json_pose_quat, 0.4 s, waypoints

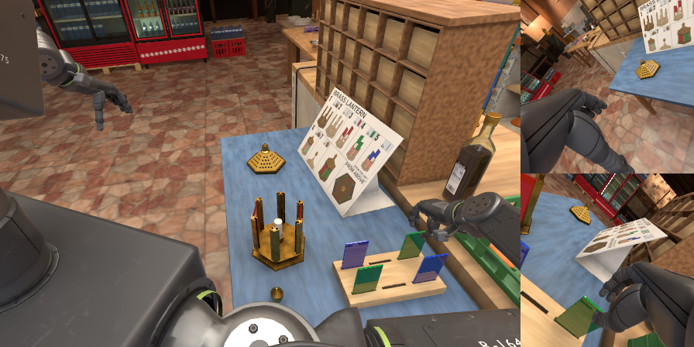R 566 -413 141, 14 8 -99, 85 51 16, 22, tips 13 22 105, 20 56 106, 5 58 105, -8 34 55, -18 32 50. L 477 337 387, 0 0 -100, -100 0 0, 81, tips 13 10 103, 18 -89 104, 3 -90 105, -11 -90 102, -24 -88 86. Base. Camera 0 -252 683, 73 32 -60, 36 -93 -6
{"right": {"position": [0.566, -0.413, 0.141], "rotation": [0.041, 0.492, 0.867, 0.067], "gripper": 0.022, "thumb": [0.013, 0.022, 0.105], "index": [0.020, 0.056, 0.106], "middle": [0.005, 0.058, 0.105], "ring": [-0.008, 0.034, 0.055], "little": [-0.018, 0.032, 0.050]}, "left": {"position": [0.477, 0.337, 0.387], "rotation": [0.001, 0.707, -0.707, 0.000], "gripper": 0.081, "thumb": [0.013, 0.010, 0.103], "index": [0.018, -0.089, 0.104], "middle": [0.003, -0.090, 0.105], "ring": [-0.011, -0.090, 0.102], "little": [-0.024, -0.088, 0.086]}, "base": [0.000, 0.000, 0.000]}

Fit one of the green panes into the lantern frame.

{"right": {"position": [0.568, -0.414, 0.119], "rotation": [0.039, 0.493, 0.867, 0.068], "gripper": 0.017, "thumb": [0.012, 0.024, 0.104], "index": [0.021, 0.055, 0.105], "middle": [0.005, 0.055, 0.105], "ring": [-0.008, 0.033, 0.055], "little": [-0.018, 0.033, 0.050]}, "left": {"position": [0.478, 0.337, 0.387]}}
